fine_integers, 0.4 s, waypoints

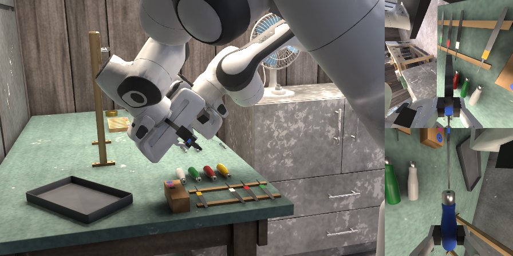R 734 106 136, 36 61 -71, 36 61 71, 21. L 624 183 135, -34 -62 -71, 36 61 -71, 11. Camera -42 992 424, 61 -76 -24, -78 -62 -3
73411,10578,13616,7122,26385,10884,2078,62419,18299,13531,-7110,-26509,11059,1103

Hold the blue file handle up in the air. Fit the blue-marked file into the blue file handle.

73420,10572,13610,7124,26386,10883,0,63238,17731,13553,-7122,-26505,11106,0
